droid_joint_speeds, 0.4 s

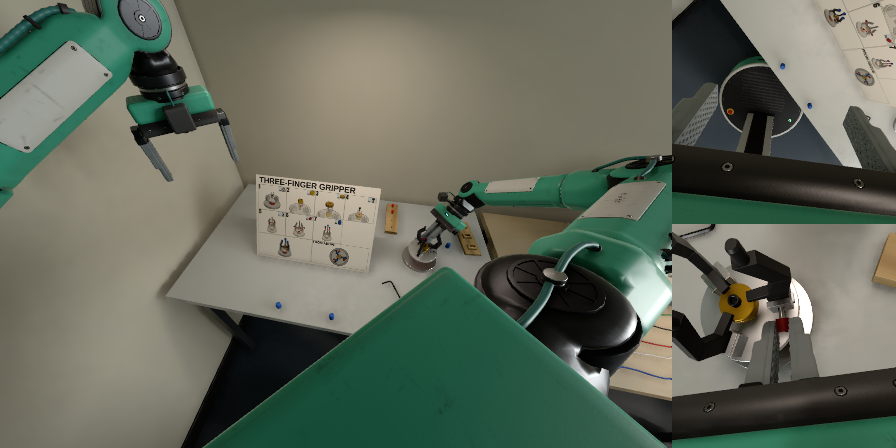R joints 71 94 -112 83 143 -62 68, 361 -615 74, 13 62 -77, 95 -30 -8, 10. L joints 95 5 -66 79 91 -115 75, 579 -51 469, 0 0 -100, 0 -100 0, 110. Torso joints 715. Base. Camera 121 -49 706, 56 -38 -73, -57 -82 0

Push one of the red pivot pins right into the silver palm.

[-0.01, 0.00, 0.01, 0.05, -0.02, 0.03, 0.03, 1.00, 0.00, 0.00, 0.00, 0.00, 0.00, 0.00, 0.00, 0.00, 0.000, 0.000, 0.000, 0.000]
